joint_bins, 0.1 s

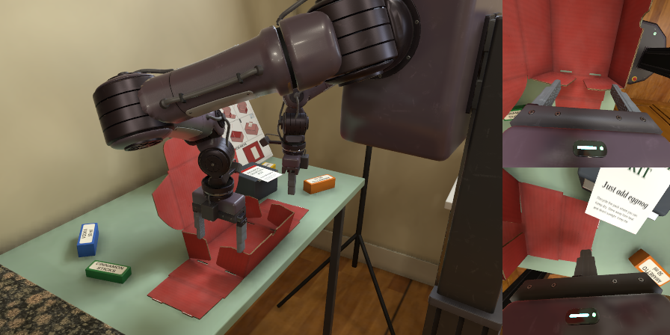R joints 66 52 -100 89 -61 -13 102, 432 -280 60, -2 1 -100, 39 -92 -2, 0. L joints 67 34 -100 100 -66 -22 68, 394 96 89, 2 -7 -100, -99 -12 -2, 97. Torso joints 849. Base. Camera -167 759 632, 54 -75 -39, -81 -59 1

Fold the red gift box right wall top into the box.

124 124 128 117 130 129 136 2 128 128 128 128 128 128 128 229 128 128 128 128
